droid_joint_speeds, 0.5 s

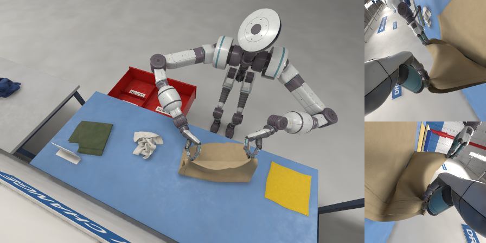R joints -53 124 67 104 105 11 -90, 881 -162 954, 95 12 -29, -8 99 14, 0, tips 22 53 151, 31 71 154, 6 68 153. L joints 81 58 -45 126 33 -41 -39, 785 175 1054, 96 13 -24, -13 99 0, 0, tips 24 -54 151, 31 -70 155, 6 -62 151. Torso joints 360. Base. Camera 1278 -48 2011, -50 -21 -84, -36 93 -2

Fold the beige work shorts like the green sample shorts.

[0.11, 0.01, -0.36, 0.11, -0.09, 0.46, -0.07, 1.00, 0.000, 0.000, 0.000, 0.000, 0.000, 0.000, 0.000, 0.000, 0.000, -0.55, 0.00, 0.20, 0.22, -0.75, 0.18, 0.19, 1.00, 0.000, 0.000, 0.000, 0.000, 0.000, 0.000, 0.000, 0.000, 0.000, 0.004, 0.000, 0.000, 0.000]
